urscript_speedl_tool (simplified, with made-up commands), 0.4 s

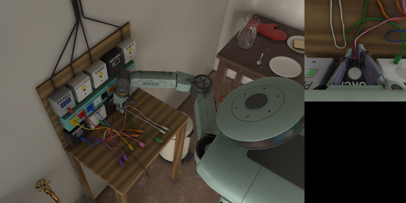R -165 1187 957, -12 99 9, -60 0 -80, 15. Base. Camera 1250, 0 77 64, 100 0 0

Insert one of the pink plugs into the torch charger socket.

speedl(in_tool([-0.015, -0.002, -0.003, 0.00, -0.12, 0.00]), a=5)
rq_move(255)
set_base([0.000, 0.000, 0.000])
